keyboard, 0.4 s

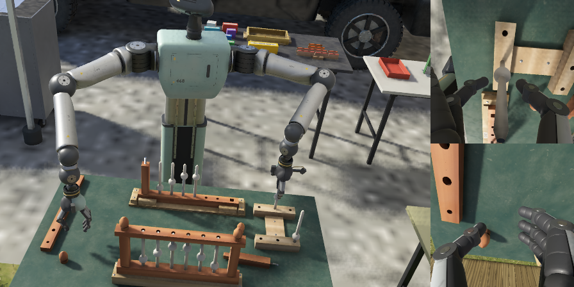R -428 1334 1270, 6 99 -16, 96 -1 30, 49, tips 0 -34 145, 23 33 147, 0 33 147, -23 33 147. L 394 1274 1498, 0 100 1, -4 1 -100, 42, tips 0 30 145, 23 -101 131, 0 -29 146, -23 -100 131. Base. Camera 2199, 5 57 82, 100 -9 0

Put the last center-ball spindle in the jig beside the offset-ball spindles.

L> f1 x12 thumb 0 -5 0 middle 0 5 0 ring 0 1 1
